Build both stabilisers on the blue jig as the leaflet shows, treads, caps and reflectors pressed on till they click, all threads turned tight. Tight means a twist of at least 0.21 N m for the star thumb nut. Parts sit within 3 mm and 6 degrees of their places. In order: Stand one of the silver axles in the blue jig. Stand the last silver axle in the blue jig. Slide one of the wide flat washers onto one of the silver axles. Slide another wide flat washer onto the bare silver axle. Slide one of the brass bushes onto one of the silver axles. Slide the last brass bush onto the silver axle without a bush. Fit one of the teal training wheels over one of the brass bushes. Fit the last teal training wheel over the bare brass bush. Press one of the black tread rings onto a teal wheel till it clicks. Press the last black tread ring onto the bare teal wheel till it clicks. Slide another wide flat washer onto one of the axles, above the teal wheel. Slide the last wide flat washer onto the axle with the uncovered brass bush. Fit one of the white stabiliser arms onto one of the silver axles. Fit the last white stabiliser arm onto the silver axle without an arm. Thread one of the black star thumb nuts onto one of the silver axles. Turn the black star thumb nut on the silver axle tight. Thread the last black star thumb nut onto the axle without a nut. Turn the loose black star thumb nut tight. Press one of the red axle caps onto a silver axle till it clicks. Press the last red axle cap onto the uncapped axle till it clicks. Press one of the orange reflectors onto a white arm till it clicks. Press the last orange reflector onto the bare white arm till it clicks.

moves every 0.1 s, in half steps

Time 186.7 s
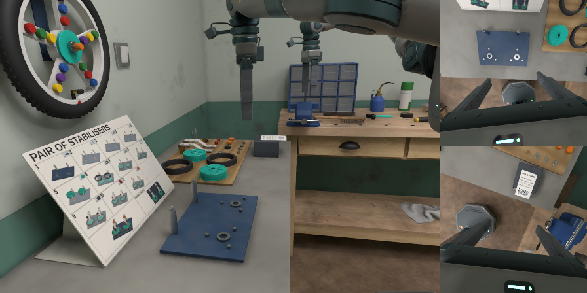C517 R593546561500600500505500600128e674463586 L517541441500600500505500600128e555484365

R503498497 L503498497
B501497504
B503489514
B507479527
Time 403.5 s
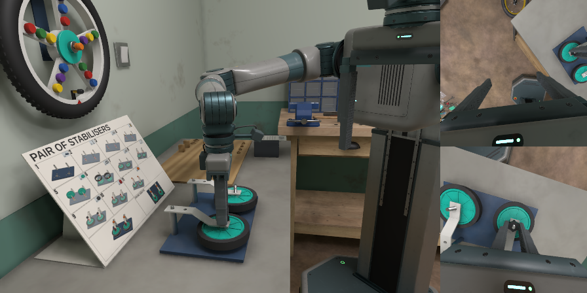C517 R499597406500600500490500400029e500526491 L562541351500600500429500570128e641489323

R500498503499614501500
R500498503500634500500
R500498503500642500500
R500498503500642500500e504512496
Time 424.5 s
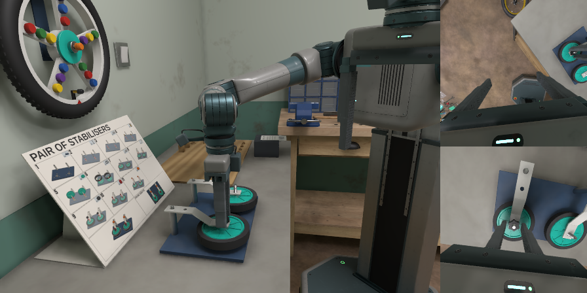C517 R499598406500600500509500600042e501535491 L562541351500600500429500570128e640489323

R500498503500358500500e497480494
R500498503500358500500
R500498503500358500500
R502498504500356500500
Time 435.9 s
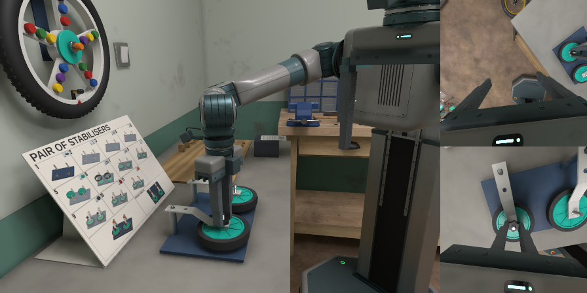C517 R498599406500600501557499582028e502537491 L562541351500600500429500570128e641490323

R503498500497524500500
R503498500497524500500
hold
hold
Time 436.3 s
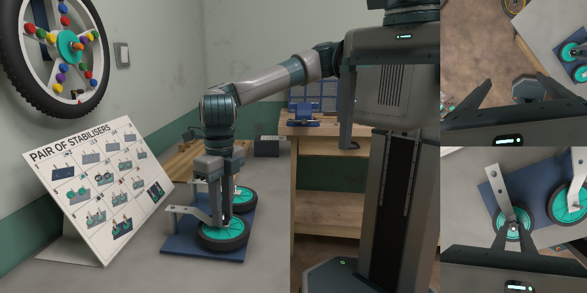C517 R498599406500600500565500576028e502537491 L562541351500600500429500570128e641490323

hold
hold
R501498501500498500500
R501496501500494500514
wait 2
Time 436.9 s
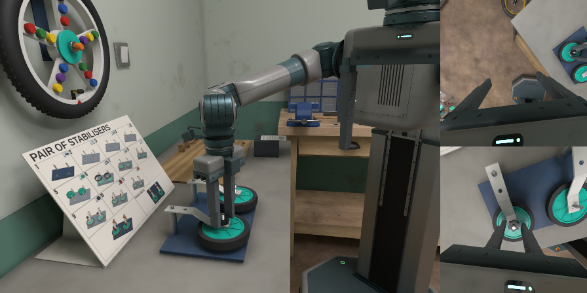C517 R499599406500600501564500577043e502537491 L562541351500600500429500570128e641490323

hold
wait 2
R503494503
R503474503e497482497
R500450508499498501500e492470503
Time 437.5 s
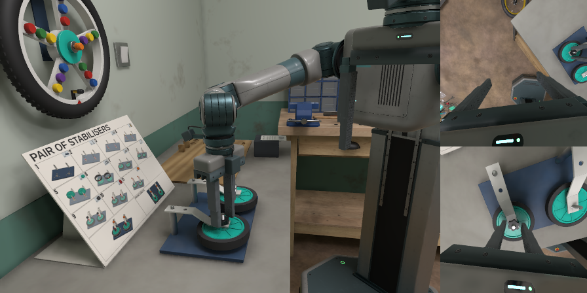C517 R499598406500600500563500578042e502537491 L562541350500600500429500570128e641490323

R496434543499492501500e479466535
R493434585500486500503e468472574
R489450625500480500500e463484612
R486472649501476499500e466494636
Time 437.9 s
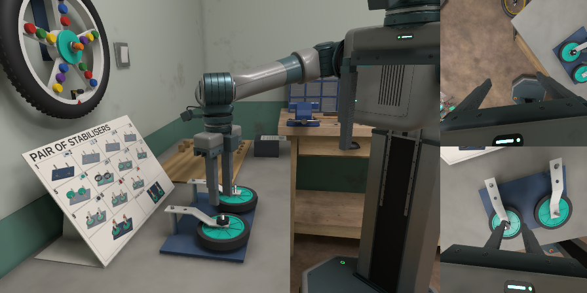C517 R498587417499600500558501582045e497531502 L562541350500600500429500570128e640489323

R487490661501474499500e473500649
R487498663501472499500
R487500663501472499500
R488500665501472499500
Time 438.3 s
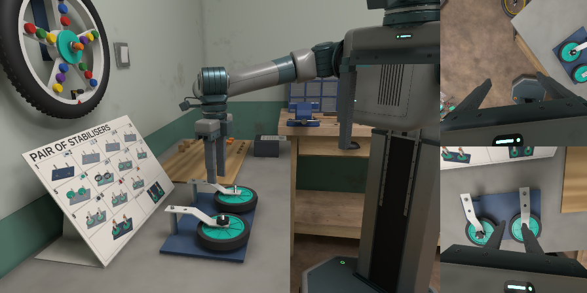C517 R495586441499600499546501589045e493531529 L562541351500600500429500570128e641489323

R488502665503472497500
R488502665503474497500
R487502663501474499500
R487502663501474499500
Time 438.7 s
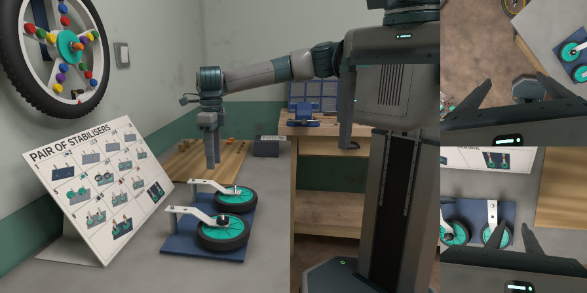C517 R493586468499600500531501595045e497530556 L562541351500600500429500570128e641490323

R487500663501472499500e552474655
R487500663501472499500e561470650
R488500662501474499500e570464644
R488500662501474499500
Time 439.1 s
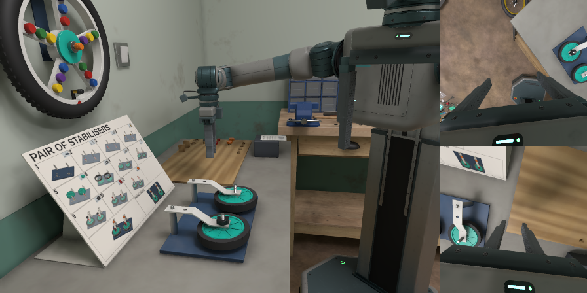C517 R490587496500600499515501599045e507526583 L562541351500600500429500570128e640489323

R488500662503474500500
R487500661501474501500
R488500659501474501500
R488500659500474500500
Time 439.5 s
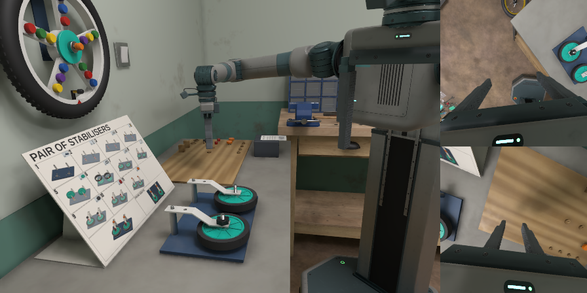C517 R488587527500600500498500600045e523519605 L561541351500600500429500570128e640490323

R490500661501472499500
R487500661501472501500
R488498659501474501500
R487498661501474501500
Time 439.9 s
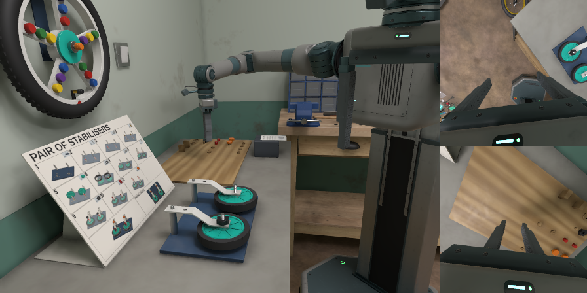C517 R485588555500600500481500598045e540510619 L561541351500600500429500570128e640490323

R487498661501474501500
R490500661501472501500e570470536
R490500661501472501500e562476529
R488498659500474500500
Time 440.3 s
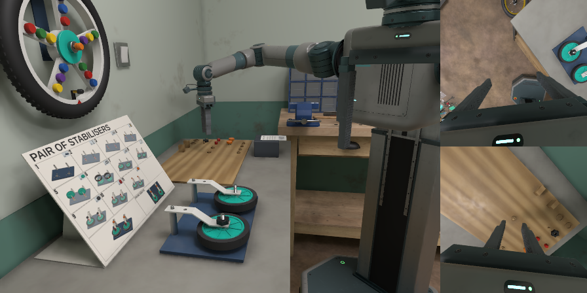C517 R483588582500600499466500594045e554503627 L561541351500600500429500570128e640489323

R488500662501474501500
R488502659501474501500
R489510655501474501500
R489522644501474501500
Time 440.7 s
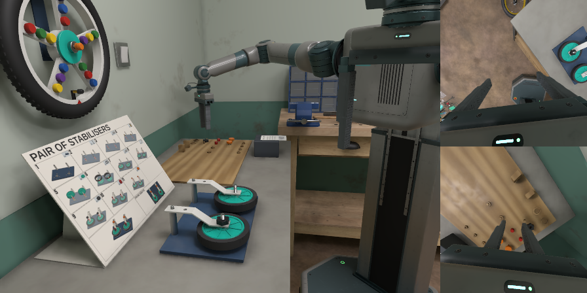C517 R480589609500600499452501588045e561500629 L561541351500600500429500570128e640489323

R492536614503480500500
R494546578503486500500
R498544541
R501534517503496503500
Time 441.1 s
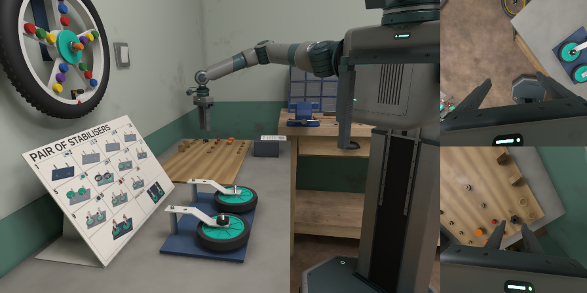C517 R479596626501600499444501583045e559501629 L561541351500600500429500570128e640489323

hold
R503506500
hold
hold
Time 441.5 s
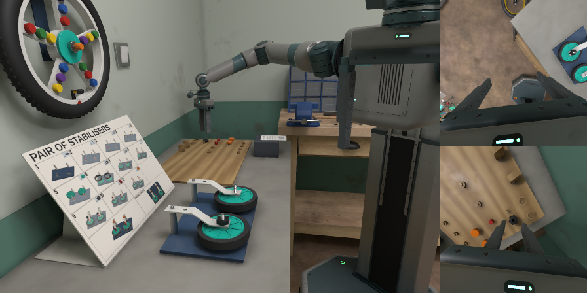C517 R479599626500600500443500582045e559501629 L561541351500600500429500570128e640489323

hold
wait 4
R503496497
hold
hold
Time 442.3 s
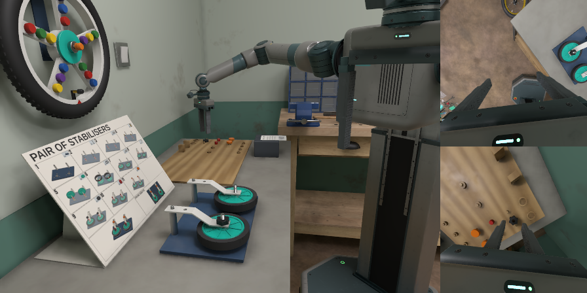C517 R479599626500600500443500582045e559501629 L561541351500600500429500570128e640489323

hold
R503514500
R501532499
R501548499
R501550499
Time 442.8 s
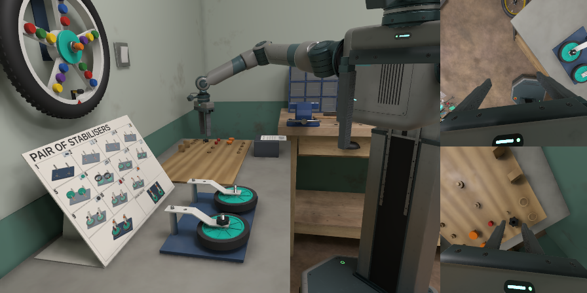C517 R479603626500600500443500582045e557502628 L561541351500600500429500570128e640489323

R503544500500500500500
R503534500
hold
R503506500
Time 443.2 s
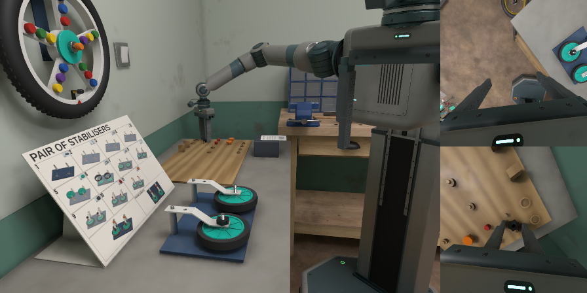C517 R479610626500600500443500582045e555504627 L561541351500600500429500570128e640489323

hold
hold
R501498499500500500460
R501498499500500500460
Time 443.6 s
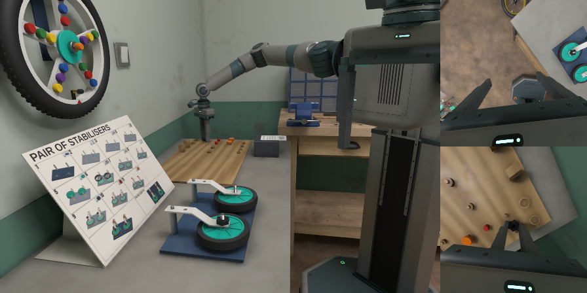C517 R479611626500600500443500582029e555504627 L561541351500600500429500570128e640489323

R504498498500500500471
hold
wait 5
R503472500e507504504
R503444497
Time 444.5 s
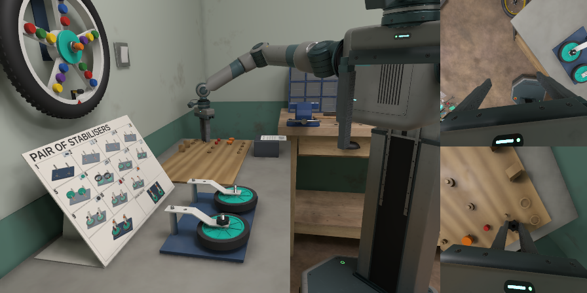C517 R479610626500600500443500582029e555504627 L561541351500600500429500570128e640489323

R504402487500502500500
R507378471500504500500
R514384434499510499500
R520410394499516499500
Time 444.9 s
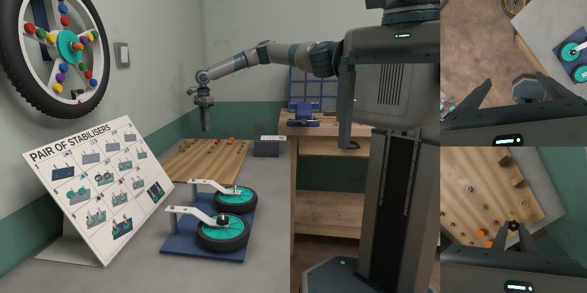C517 R480592621500600500445500583029e561500630 L562541351500600500429500570128e640490323

R526444361499520499500
R528470344500520500500
R529484337499522499500e473518491
R530492336499522499500
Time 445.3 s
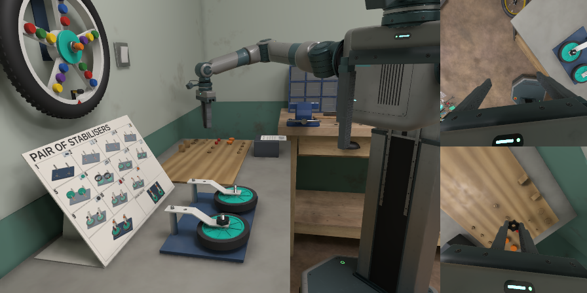C517 R484585597500600501455499589029e560500629 L561541351500600500429500570128e640490323

R530494336497522500500
R530494336499520499500
R530494336499520499500
R531494337499522499500
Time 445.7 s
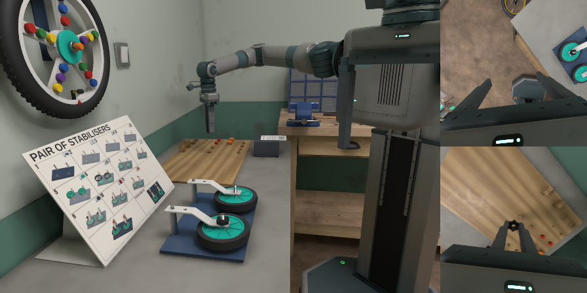C517 R487584572500600501466499594029e550505625 L561541351500600500429500570128e640490323

R531494337499522499500
R530492338497522500500
R530492338497522500500
R530492338499522501500
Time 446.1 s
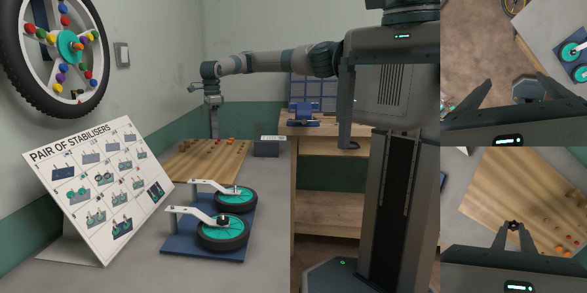C517 R492584544500600500478500598029e534513615 L561541351500600500429500570128e640490323

R529494337500522500500e386550394
R529494337500520500500e386546378
R530492338499520499500e393544365
R532492340499522499500e401544353
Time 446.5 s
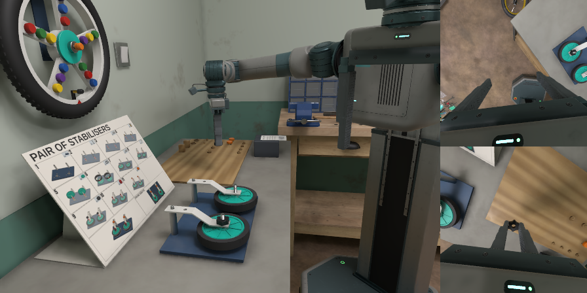C517 R497583513500600500492500600029e515521596 L561541351500600500429500570128e640490323

R532492340499522499500e410540349
R530492338499522501500e420534338
R530492338499520501500e431528332
R530494338499522501500e443526330
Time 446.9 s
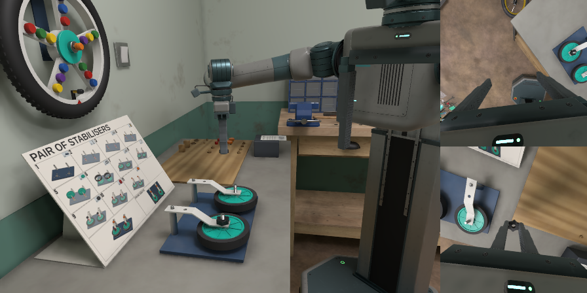C517 R502582485500600500505500600029e500527569 L561541351500600500429500570128e640489323

R530496338499522501500e455518330
R530502341499522501500e465494333
R527518357499518501500e477492355
R522532380497516500500
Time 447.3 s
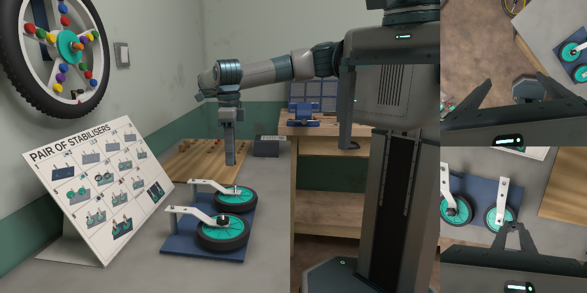C517 R507582458500600501518499598029e493528540 L562541351500600500429500570128e640489323

R516542420497512500500
R508544459
R504530487
hold
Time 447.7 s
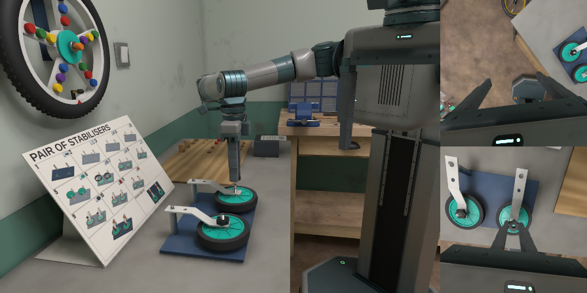C517 R509589447500600500523500597029e494531530 L562541351500600500429500570128e641489323

R501504501
hold
hold
hold
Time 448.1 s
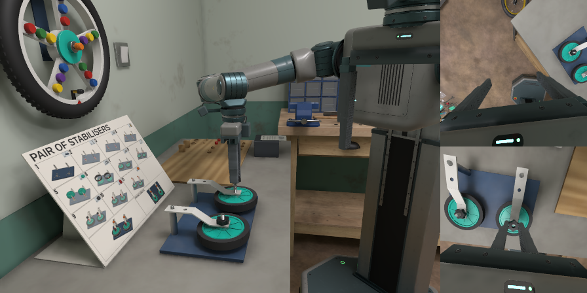C517 R509590447500600500523500597029e494532530 L562541351500600500429500570128e641489323

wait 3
R502498504
R500498506
hold
hold
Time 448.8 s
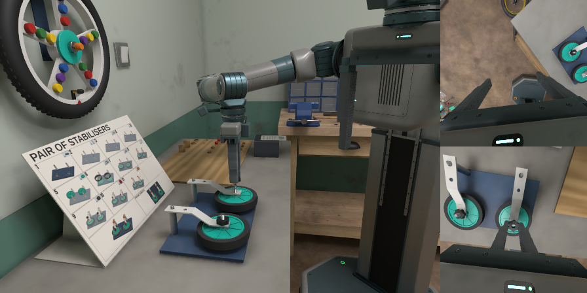C517 R509590448500600500523500597029e494532531 L562541351500600500429500570128e640489323

hold
R500500503
R501504501
R501508501
R501510501
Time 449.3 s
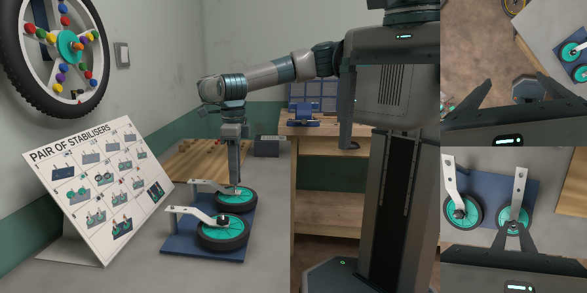C517 R509591448500600500523500597029e494532531 L562541351500600500429500570128e640489323

R501512501
R501512501
R501510501
R501510501
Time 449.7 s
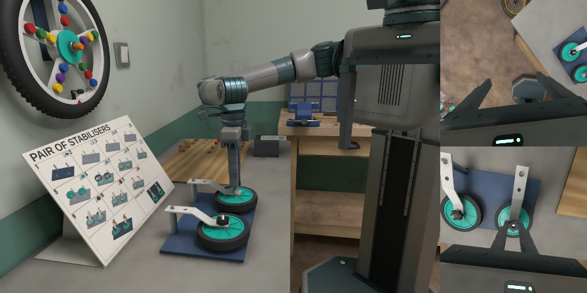C517 R509593448500600500523500597029e494534531 L562541351500600500429500570128e640489323

R501510501
R501512501
R500512503
R500512503
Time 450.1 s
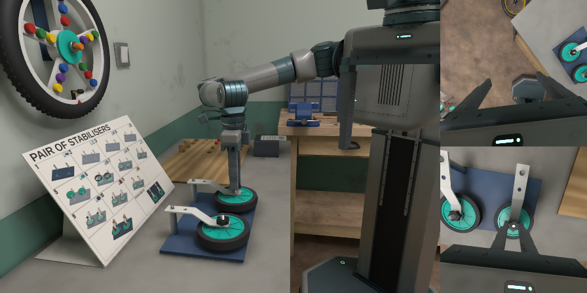C517 R508596448500600500523500597029e494535531 L562541351500600500429500570128e640489323

R500510503
R501510501
R501510501
hold
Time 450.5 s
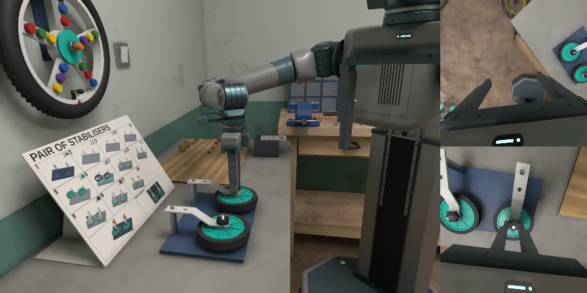C517 R508597448500600500523500597029e495536531 L562541351500600500429500570128e640489323

R501498501
hold
hold
hold
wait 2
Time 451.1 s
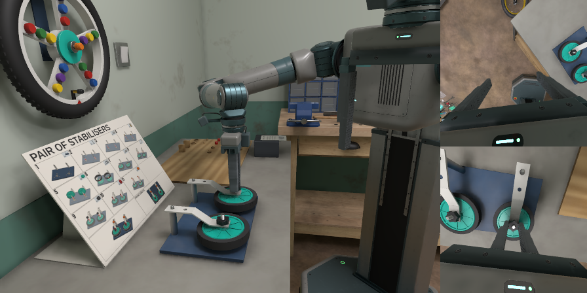C517 R508597448500600500523500597029e495536531 L562541351500600500429500570128e640489323

R501498501500532500500
R501500501500564500500
R501500501500588500500
R501500501500592500500
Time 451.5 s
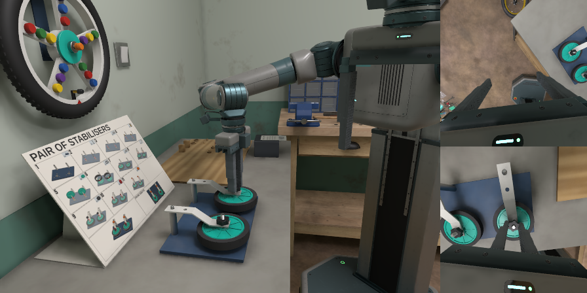C517 R508597448500600500550500586029e495537531 L562541351500600500429500570128e640489323

R501500501500578500500
R501500501500558500500
R501500501500534500500
hold
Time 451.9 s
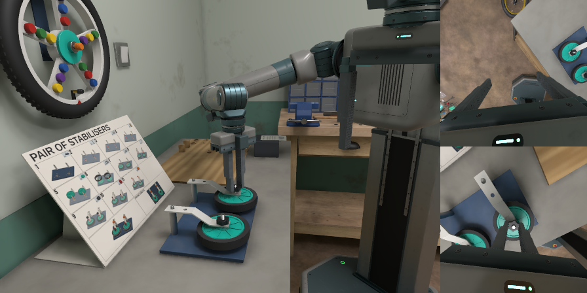C517 R508597448500600501580500560029e496540531 L562541351500600500429500570128e640489323

hold
hold
hold
R501500501499500501514
hold
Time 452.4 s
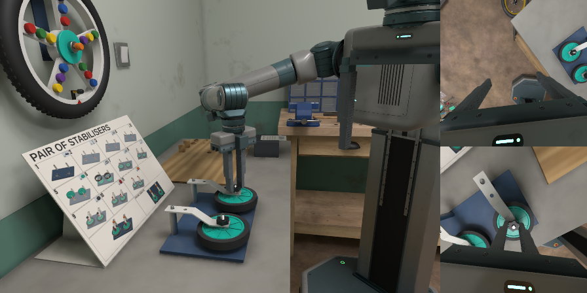C517 R508597448500600500580500560043e496540531 L562541351500600500429500570128e640489323

hold
hold
R501498501500474500500e496484499
R501498501500430500500e489456501
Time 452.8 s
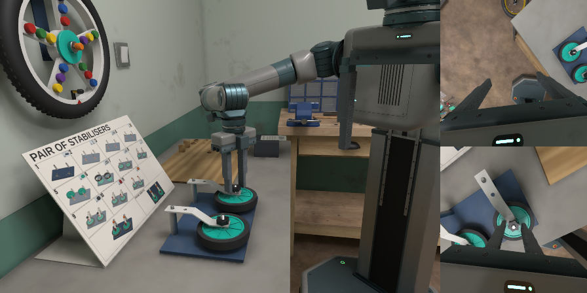C517 R508597447500600500575500566043e496540531 L562541351500600500429500570128e640489323

R500498503500388500500
R500496503500366500500
R502498504501360499500e493472502
R503498503501358499500
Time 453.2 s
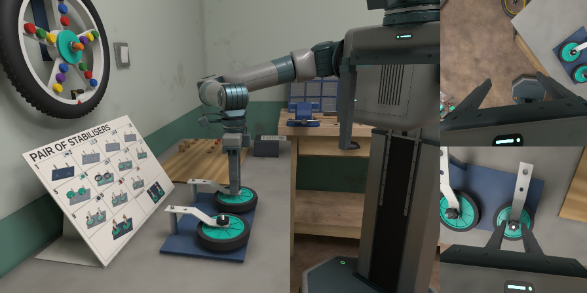C517 R509597448500600500508500600043e494533531 L562541351500600500429500570128e641489323

R501498501500358500500
R501498501500358500500
R500496503500358500500
R500498503500358500500e497480497
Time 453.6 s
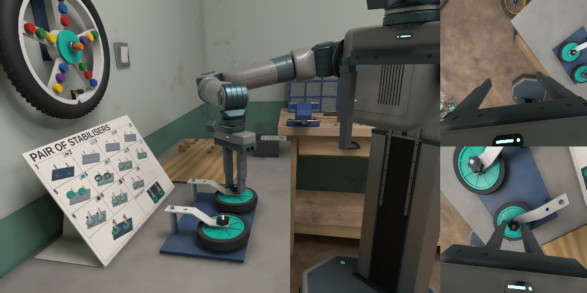C517 R508597448500600500431500572043e493530531 L562541351500600500429500570128e640489323

R500498503500358500500
R501498501500358500500e499492499
R501498501500360500500
R501498501500360500500
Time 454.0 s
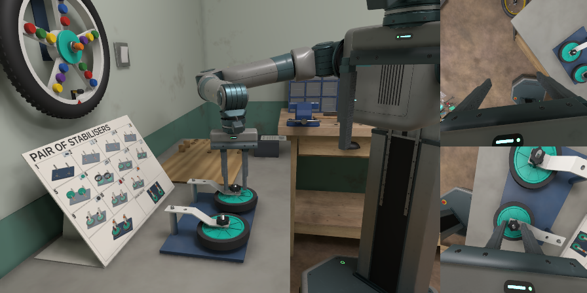C517 R509597448500600500400500497043e493527531 L562541351500600500429500570128e640489323

R501498501500360500500
R501498501500358500500
R501498501500358500500
R501498501500358500500
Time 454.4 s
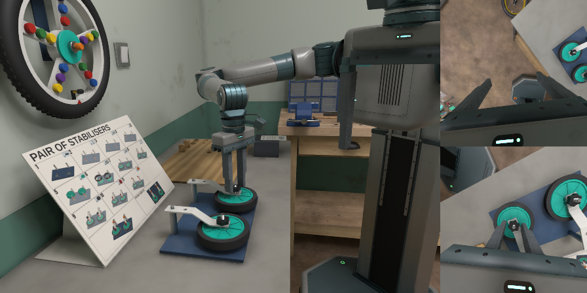C517 R509597448500600500436500423043e493526531 L562541351500600500429500570128e641489323

R501498501500358500500e497482497
R501498501500372500500
R500498503500398500500
R501498501500432500500
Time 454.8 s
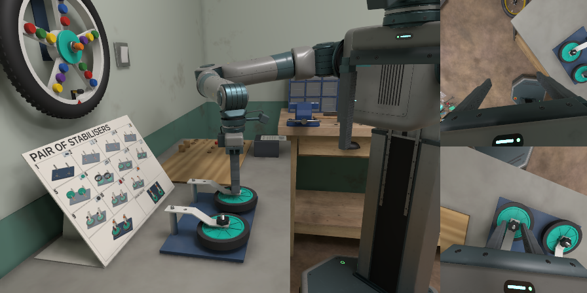C517 R509597448500600501496501400043e492523530 L562541351500600500429500570128e640489323

hold
R501500501499486501460
R500500503499496501460
R500498503499500499466
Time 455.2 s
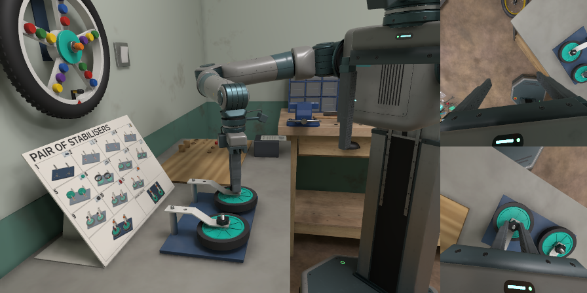C517 R509597448500600500512500401028e492523531 L562541351500600500429500570128e640489323

hold
R500498503500526500500
R501498501500570500500
R501500501501612501500
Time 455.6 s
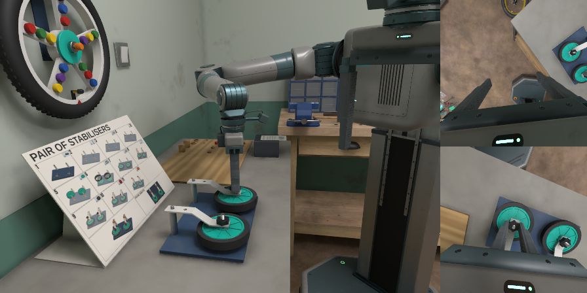C517 R509597448500600500488500401028e492523531 L562541351500600500429500570128e640489323

R501500501500634500500e501512499
R501500501500640500500
R500500503500642500500
R500500503500642500500
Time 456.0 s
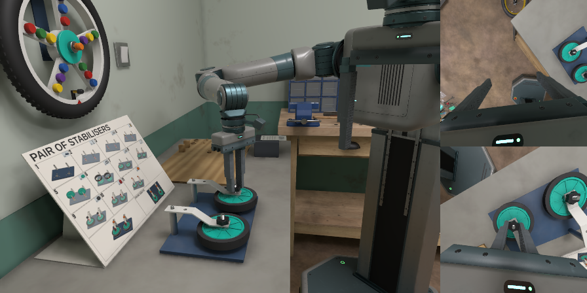C517 R508597447500600500419500441028e493526531 L562541351500600500429500570128e640489323

R500500503500642500500
R500500503500642500500e503514497
R503500503500644500500
R503500503501644499500
